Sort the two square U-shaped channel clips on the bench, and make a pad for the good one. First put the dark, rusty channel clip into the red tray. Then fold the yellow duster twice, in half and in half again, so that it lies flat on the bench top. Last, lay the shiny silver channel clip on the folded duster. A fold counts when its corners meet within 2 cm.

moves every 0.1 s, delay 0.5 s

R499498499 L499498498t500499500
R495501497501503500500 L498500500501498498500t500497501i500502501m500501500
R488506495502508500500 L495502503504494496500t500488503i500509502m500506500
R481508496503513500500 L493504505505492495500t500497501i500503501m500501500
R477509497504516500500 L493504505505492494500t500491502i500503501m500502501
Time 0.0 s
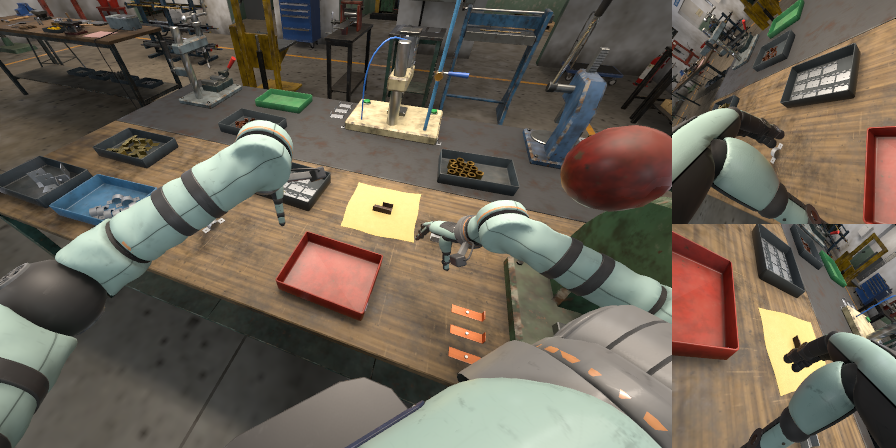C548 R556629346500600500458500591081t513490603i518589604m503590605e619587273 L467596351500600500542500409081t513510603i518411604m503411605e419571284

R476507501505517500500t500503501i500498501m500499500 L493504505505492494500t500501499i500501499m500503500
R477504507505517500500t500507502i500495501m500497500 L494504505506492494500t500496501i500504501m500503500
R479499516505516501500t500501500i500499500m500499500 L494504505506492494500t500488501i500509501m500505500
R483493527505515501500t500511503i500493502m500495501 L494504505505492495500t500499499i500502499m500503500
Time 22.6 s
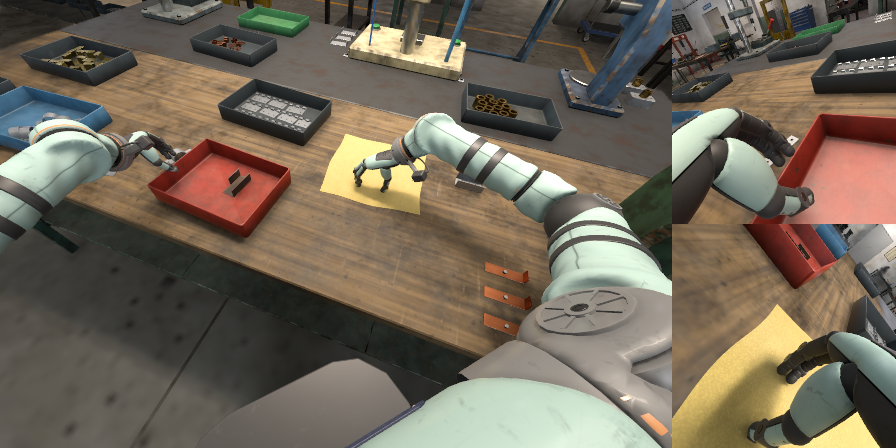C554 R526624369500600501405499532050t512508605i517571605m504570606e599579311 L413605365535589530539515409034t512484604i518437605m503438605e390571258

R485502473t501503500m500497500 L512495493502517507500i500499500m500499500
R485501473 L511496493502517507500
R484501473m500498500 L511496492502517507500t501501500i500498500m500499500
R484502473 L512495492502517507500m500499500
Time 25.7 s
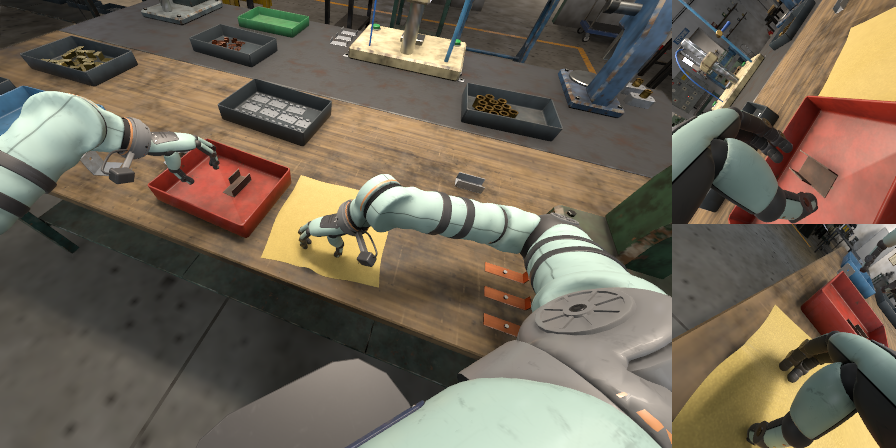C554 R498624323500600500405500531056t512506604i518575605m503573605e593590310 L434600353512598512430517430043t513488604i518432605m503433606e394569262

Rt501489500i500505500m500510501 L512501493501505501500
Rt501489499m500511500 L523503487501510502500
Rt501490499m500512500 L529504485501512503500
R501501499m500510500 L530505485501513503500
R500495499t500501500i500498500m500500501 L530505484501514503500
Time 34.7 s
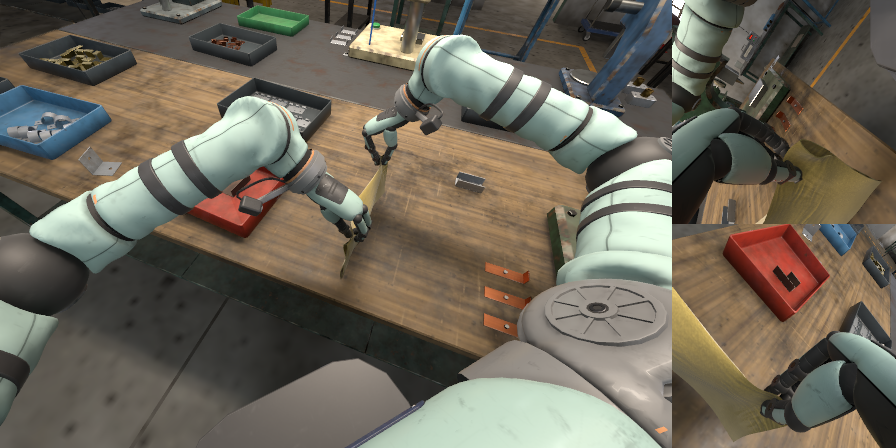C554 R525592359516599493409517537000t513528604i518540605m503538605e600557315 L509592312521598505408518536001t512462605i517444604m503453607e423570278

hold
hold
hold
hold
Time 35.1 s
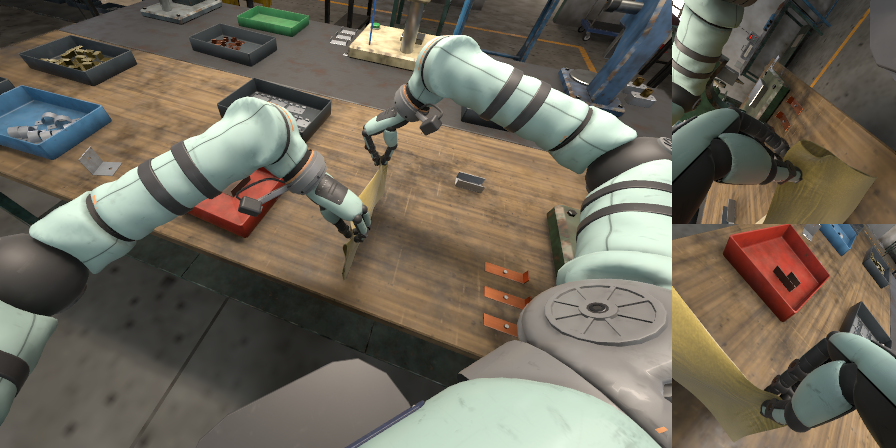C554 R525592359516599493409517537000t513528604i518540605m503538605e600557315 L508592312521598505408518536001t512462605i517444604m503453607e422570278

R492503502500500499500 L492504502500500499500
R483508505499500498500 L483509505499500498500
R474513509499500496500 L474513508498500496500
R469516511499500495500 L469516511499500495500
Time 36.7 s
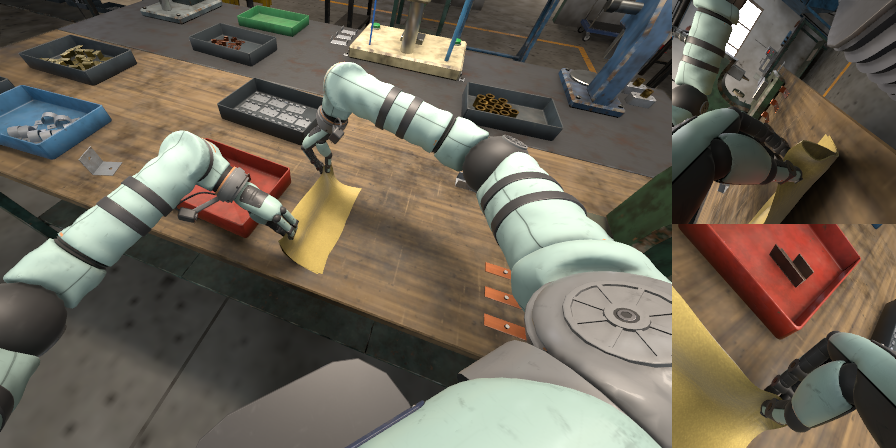C554 R493613372530595487412532535000t513528604i518540605m503538605e562570330 L476613325535594499412533535001t512462605i517444604m503452607e413583269

Rt500491500i500518501m500520500 Lt500519500i500495501m500488499
Rt500490500i500519500m500515500 Lt500517499m500488499
R500498498i500511498m500512500 Lt500512499i500498500
Rt500497500i500507499m500506500
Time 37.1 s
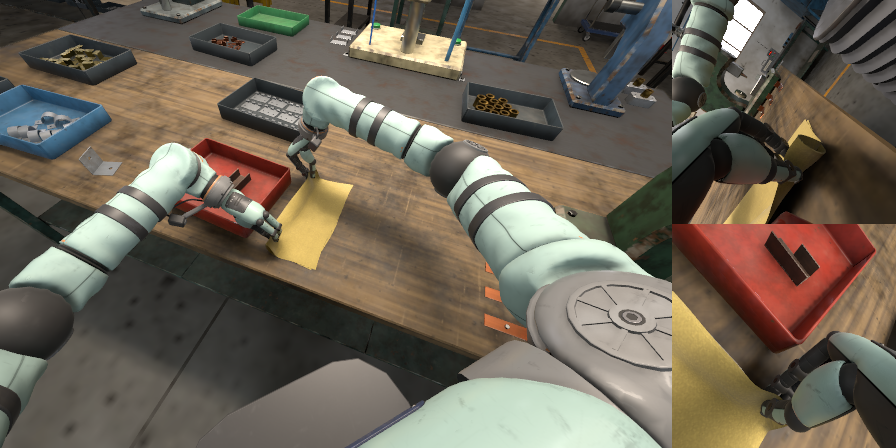C554 R486620375531594487413534535000t512528604i518540605m503539605e552573330 L469620327537593499413535535001t513462605i517444605m503452607e414584269

Ri500503500m500503500 Lt500505500m500499500
hold
hold
Lt499502499
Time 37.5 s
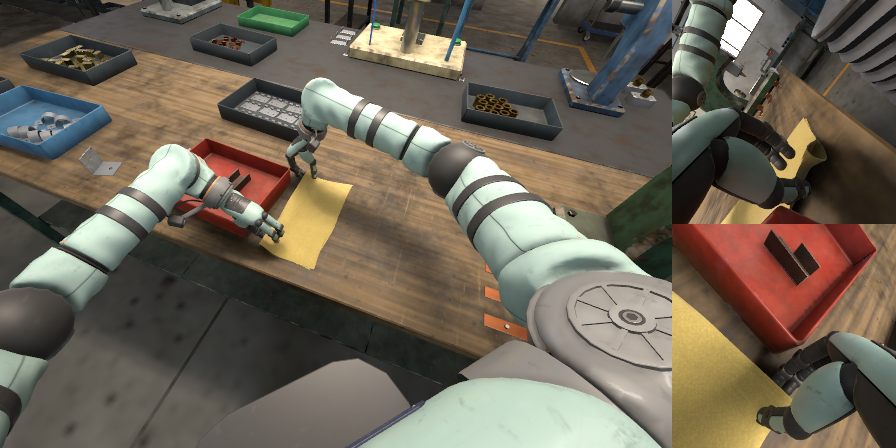C554 R486620375531594487412534535026t512519604i518558605m503558605e552573330 L469620327536593499413534535026t513478605i517440605m503440605e414584269

hold
hold
hold
Lt500501500
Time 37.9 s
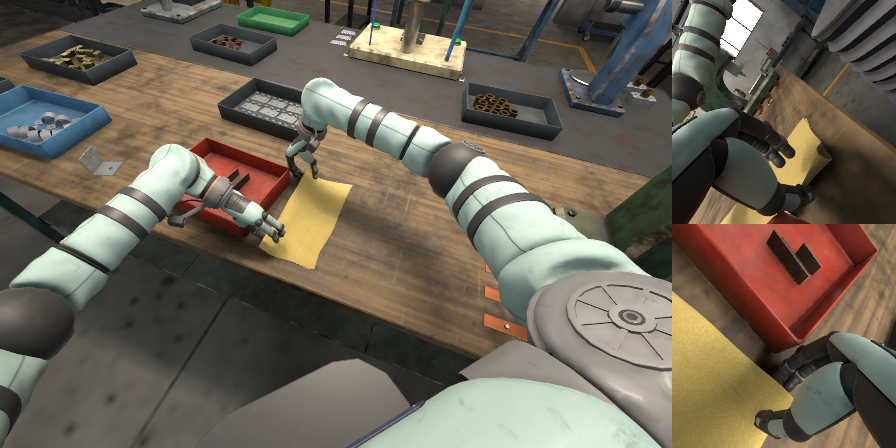C554 R486620375531594487412534535030t512518604i518561605m503561605e552573330 L469620327536593499413534535030t513482605i518440605m503439605e414584269

Lt500500501
hold
R499493499 L499493499
R497482500 L497483500t500499500
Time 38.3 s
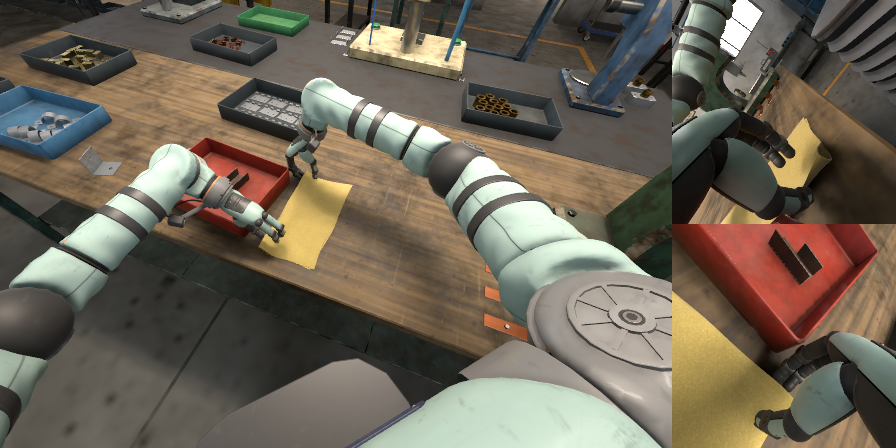C554 R486620375531594487412534535030t512518604i518561605m503561605e552573330 L469620327536593499413534535031t513483604i518440605m503439605e414584269

R498476498500497501500 L496478500499497500500t500499500
R503476493500491502500 L495480499498491501500
R508482488500486503500 L495485498497486502500t500499500
R511491485500484504500 L496490498496483503500
R514497485500483505500 L497494499496483503500
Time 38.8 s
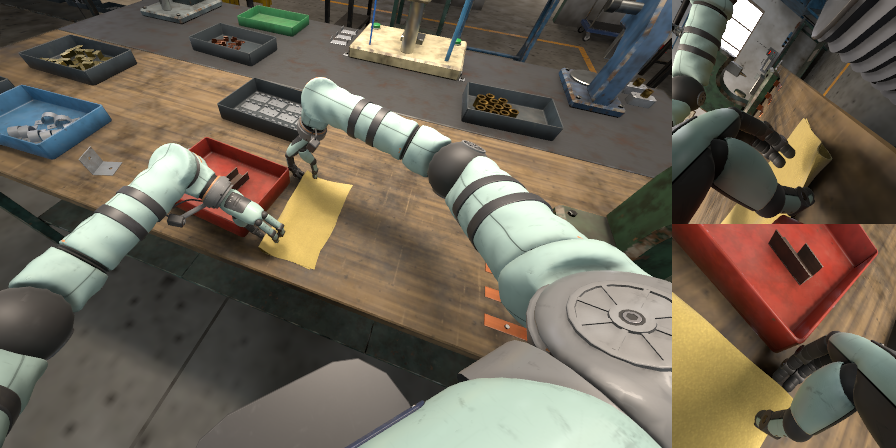C554 R486618375531594487412534535030t512518604i518561605m503561605e552571331 L469618328536593499413534535031t513483605i518440605m503439605e413582269

R514499485499482505500 L497497499496483503500
R513499485499482504500 L497498498496483502500e486498490
R513498485499482504500e512509495 L497499498497484502500
R513498484499482504500 L497499499497484503500
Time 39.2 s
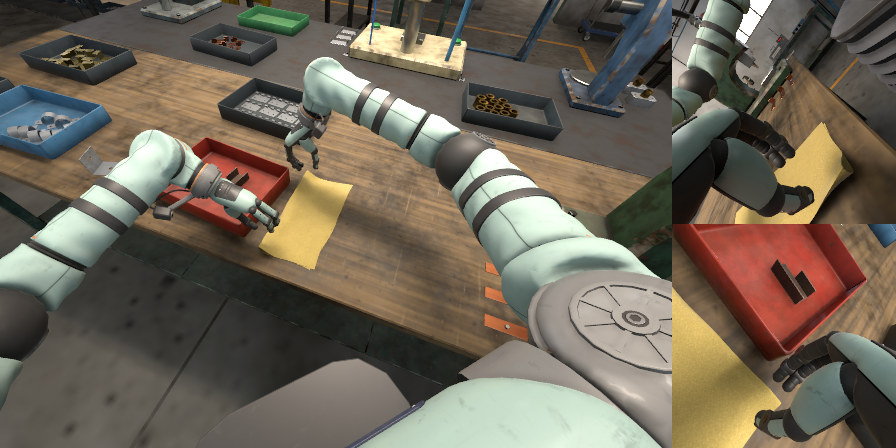C554 R488610372529595492407530521030t512518604i518561605m503561605e558570331 L467611328534594501408533519030t513482605i518440605m503439605e406581266

R513499485499483504500 L498499499496483503500
R512499486499483504500 L499498500496483503500i500499500
R510499486499482505500 L500500502496484503500
R508500486500482505500t500499500i500501500m500501500 L502500503497483503500t500501500m500499500
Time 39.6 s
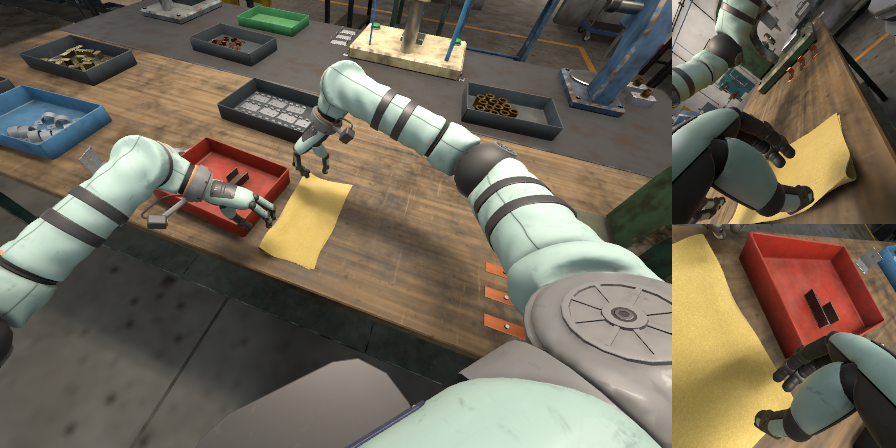C554 R493610366523597499403523495030t512518604i518561605m503561605e565573329 L465610328529596503405529493030t513482605i518440605m503439605e399581261

R507500486500483504500 L503500504497483503500
R505500486499483504500t500498500i500502500m500502500 L504499506496483503500i500499500m500498500
R503501486499482504500 L506500508496483503500t500501500m500499500
R501501487499482504500t500498500i500502500m500502500 L509500510497483502500t500502500i500498500m500498500
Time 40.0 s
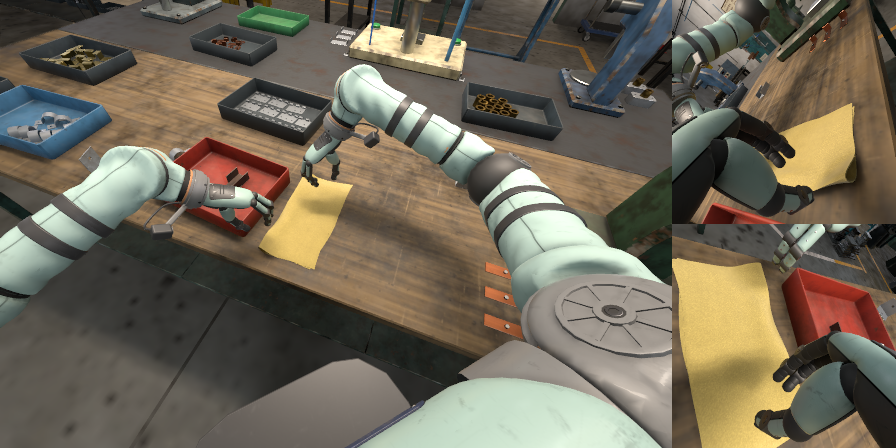C554 R499610360516599504407516468030t512518604i518561605m503561605e571576327 L464611329523597504409523467030t513482605i518439605m503439605e395579259

R500501488499483504500 L512500513497483502500
R498501488500483505500t500498500i500502500m500502500 L515501516497483503500t500503500i500497500m500498500
R497501488500482505500 L517502519496483503500i500498500
R496502488499482504500t501497500i500503500m500503500 L519502520496483503500t500503500i500497500m500497500
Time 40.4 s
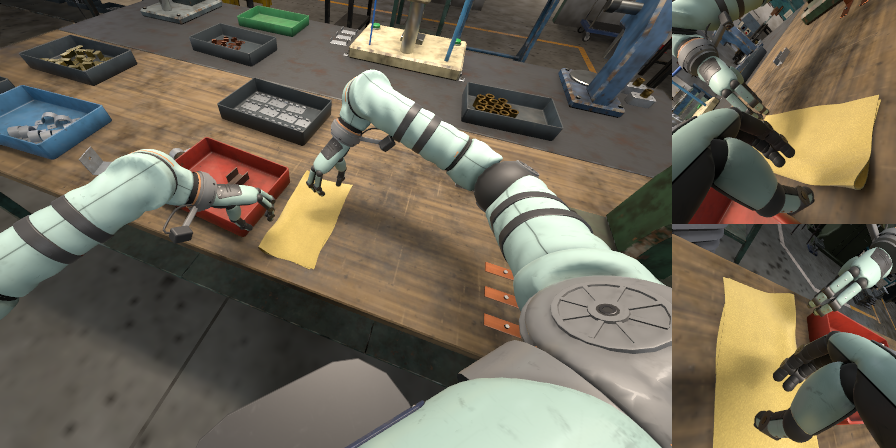C554 R501611355508600506418510444033t512517604i518562605m503562605e573578325 L466611332517598504420516443032t513483605i518438605m503438605e395576260

R494502489499483504500i500502500 L520502520497483504500
R493502489500483504500t500497500i500502500m500503500 L519502520497483504500t500503500i500498500m500497500
R494501490500484504500 L517501519497484503500
R495500492500488503500i500501500m500501500 L513500514498488502500i500499500
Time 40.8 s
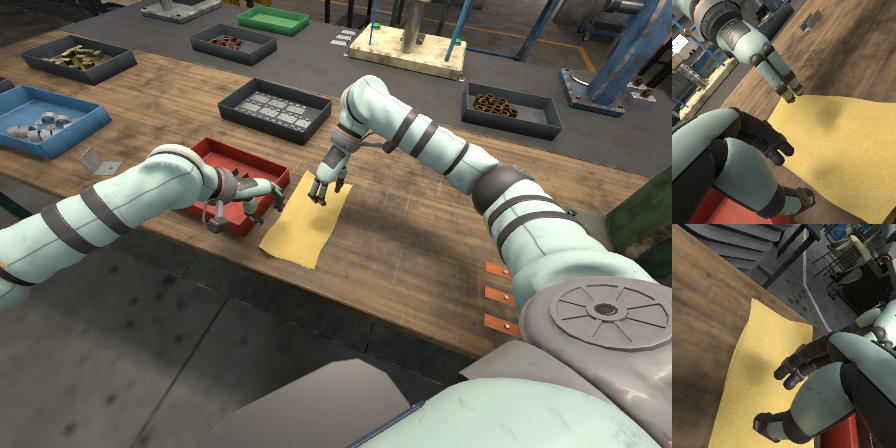C554 R500612350498600507435504424037t512515604i518564605m503564605e572580325 L471612338513599502436510424037t512485605i518436605m503436605e402572267

L506499505
hold
hold
R499506498500500500500 L500506498500499500500
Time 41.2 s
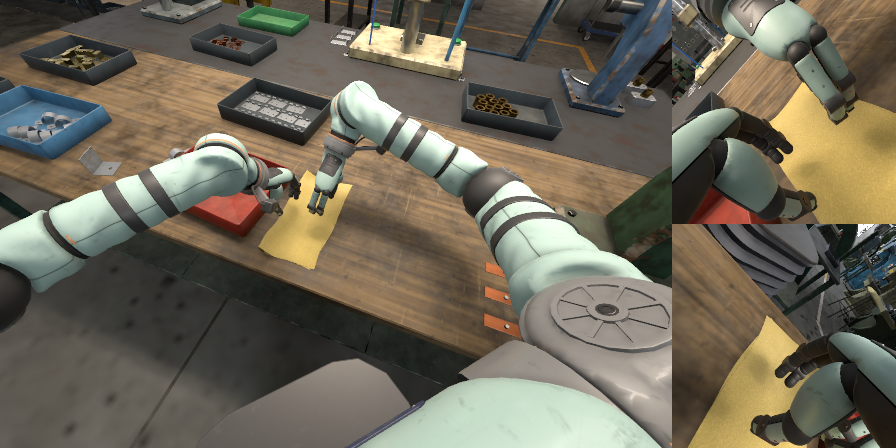C554 R498614345491599505458500409043t513512604i518567605m503567605e568581326 L479614348508600499458502409042t512488605i518433605m503433605e415569276

R500513499500499500500 L500513499
R500516500 L500516499500499500500
R500516500e493513495 L499517499
R499514498 L499514499
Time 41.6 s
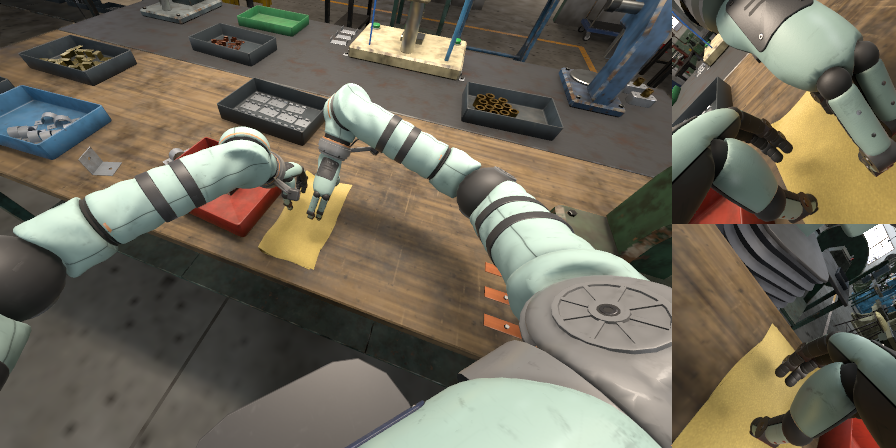C554 R497614344488599504464499407044t513511604i518567605m503568605e567581326 L482614351506600498464500407044t512489605i518433605m503432605e418569277

R499510498 L499510498
R500505498 L500505498
Ri500501500
hold
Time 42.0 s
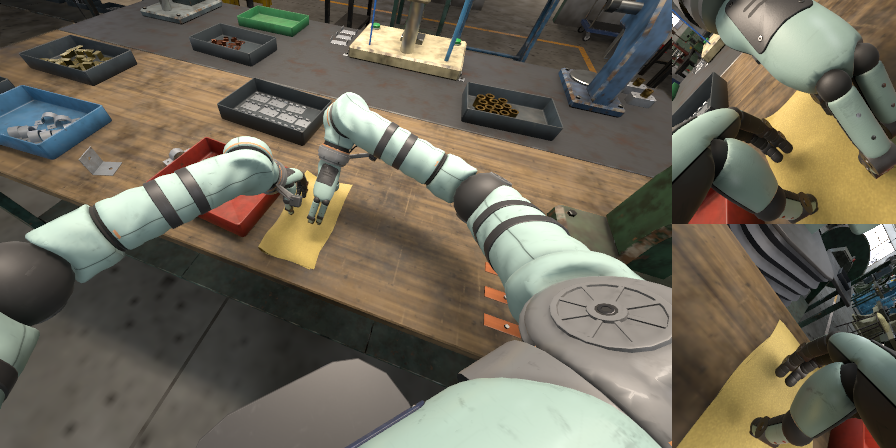C554 R497620344488599503465499406044t513511604i518567605m503568605e565585324 L482621351506600498466500406044t512489605i518433605m503432605e419573276

Rt501501500 Lt502501500
Ri501503501 Lm500500501
Rt501505501i500496501m500495500 Lt501495500i500505500m500504501
Rt501505500
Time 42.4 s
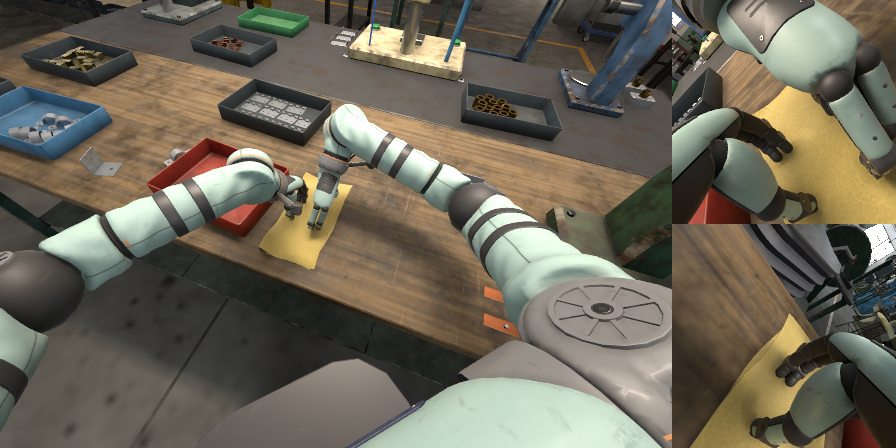C554 R497624345488599503465499406044t512510604i517566605m503568605e565587324 L482624352506600498466501406043t512488604i518433605m503432605e420574277

R500503500t500505500i500495500m500495500 Li500505500m500504501
Rt500505500i500494500m500495500 Lt501495500i500505500m500504501
Rt500504500m500495500 Li500505500m500504501
Rt500504500i501494500m500495500 Li500505500m500504500
Rt500505500i501493500m500495500 Lt500496500i500506500m500504500
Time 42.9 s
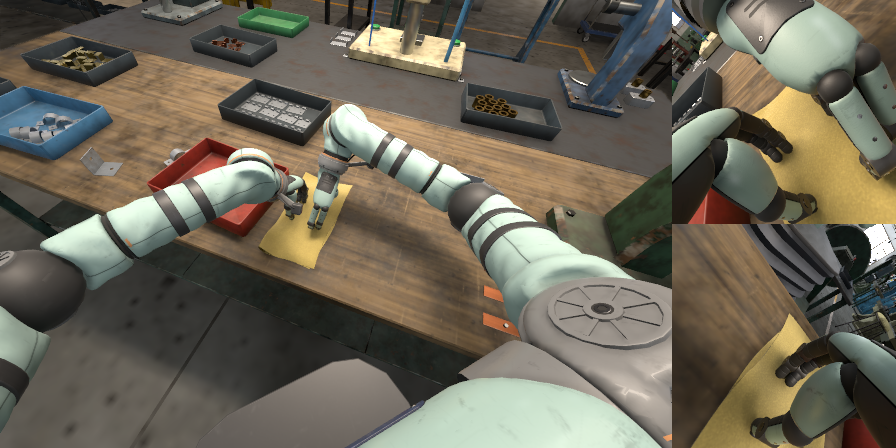C554 R497624345488599503465499406041t512512605i517566606m503565605e564587324 L482624352506600498466501406041t512488604i518435605m503434605e420574277

Rm500495500 Lt500495500i500506500m500504501
Rt501505500i500498500m500495500 Li500506500m500504501
Rt501505500m500495500 L499504499t500494500i500507499m500504500
Rt501505500m500494500 Lt500494500i500508499m500505500
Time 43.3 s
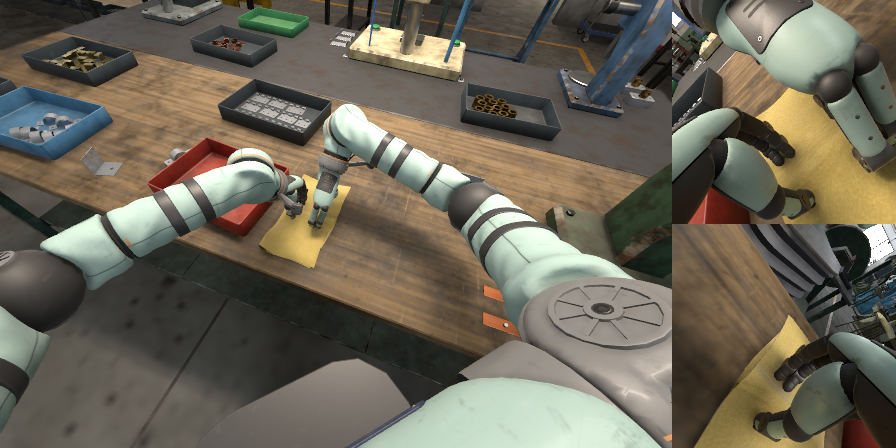C554 R496624345488599503465499406032t512517605i517563606m503559605e564587324 L482624352506600498466501406033t512485604i518441605m503438605e420574277

Rt500506500m500494500 Lt500499500i500508499m500505500
Rt500506500m500493500 Li500505500m500500501
Rt500507499m500497499 Li500505500m500499500
Rt501508499m501499499 Li500506500
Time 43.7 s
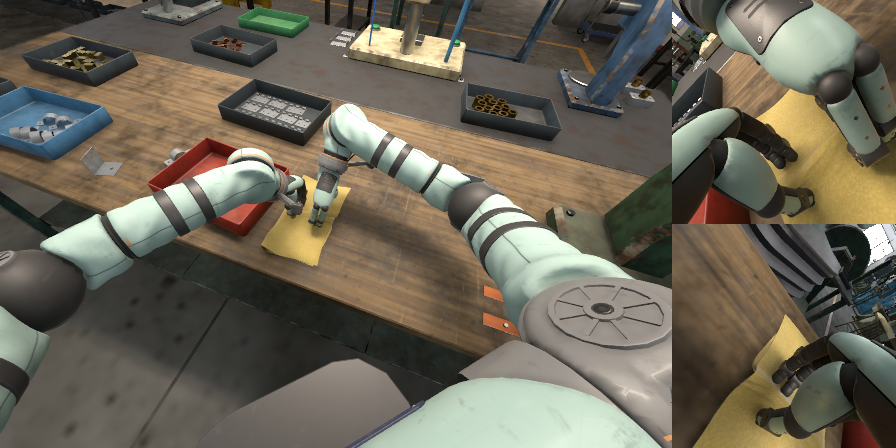C554 R496624345488599503465499406023t512521605i518559606m503553606e564587324 L482624352507600498466501406027t512483605i518445606m504442605e420574277

Rt501508499 Li500507499
Lt500496499i499503498m500501500
Rt500506500 Lt500491499i499505498m500502500
Lt500490499
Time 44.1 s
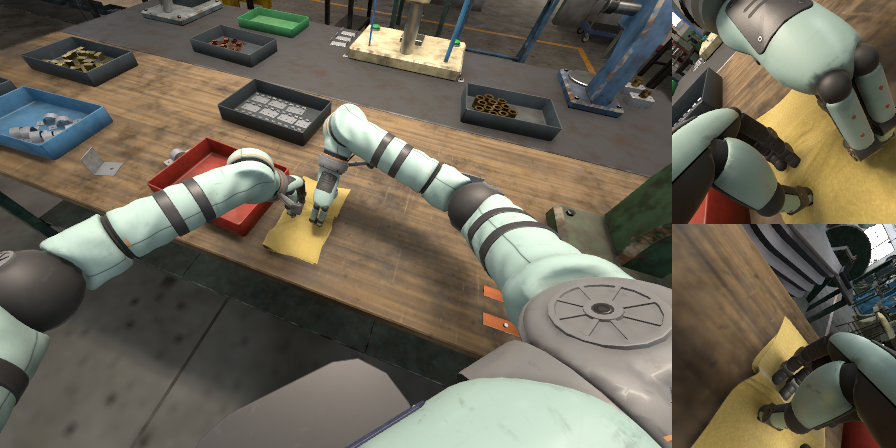C554 R496623345488599504465499406016t512524605i517557605m503549606e564587324 L482624352507600498466501406023t512483605i518452606m504443605e420574277

Rt500506499 Lm500502500
Rt501507499m500498499 Lt500491499i500503499m500502500
Rt501507499 Lm500503500
Lt500491499
